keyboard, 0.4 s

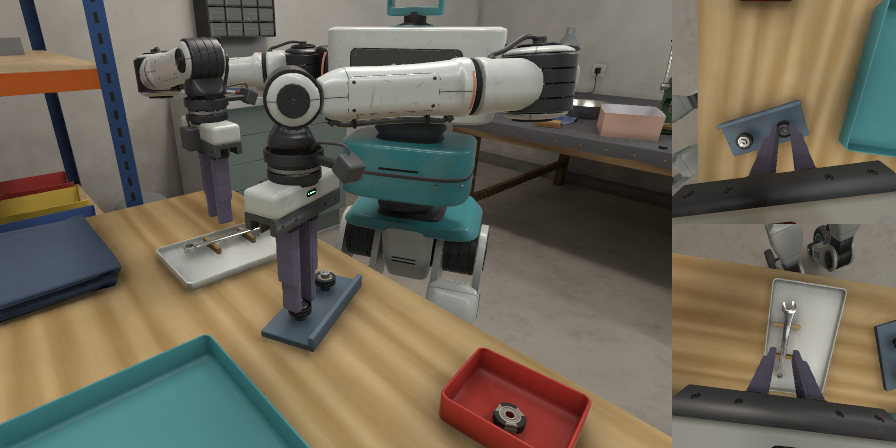R -209 305 719, 0 100 0, 63 0 -77, 30. L -49 328 488, 0 100 -1, -54 -1 -84, 20. Base. Camera 1175, 0 42 91, 100 0 0

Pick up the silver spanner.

L> q8 x11
